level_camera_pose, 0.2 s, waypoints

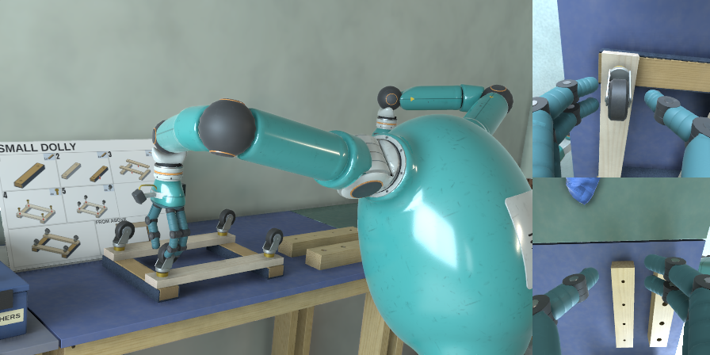R 372 341 1897, 0 100 0, 66 0 -75, 45, tips 0 -31 145, 12 31 147, -12 31 146. L -178 425 1313, 1 100 0, -68 0 73, 45, tips 0 32 146, 12 -30 146, -12 -30 146. Base. Camera 535, 2 19 98, 100 -9 0
R593585724500600500566500425045t500500500i500500500m500500500 L456606578501600500432500573045t500500500i500500500m500500500 B500500500

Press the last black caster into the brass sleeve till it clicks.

L456603578501600500432500573045m500499500
